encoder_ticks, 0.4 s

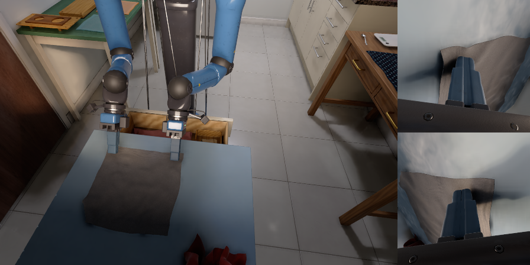R joints -19 -9 119 -13 -71 -71, 504 -119 136, 67 0 -74, -74 -1 -67, 0. L joints -24 -7 118 -17 -73 -66, 505 91 135, 66 0 -75, 75 0 66, 0. Torso joints 604. Base. Camera 892 199 727, -65 -5 -76, -11 99 3
1829,1949,3407,1896,1242,1236,0,1771,1972,3387,1856,1219,1296,0,604,0,0,2048

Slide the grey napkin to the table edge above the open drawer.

1787,1886,3461,1870,1235,1279,5,1744,1904,3446,1841,1213,1324,0,604,0,0,2048
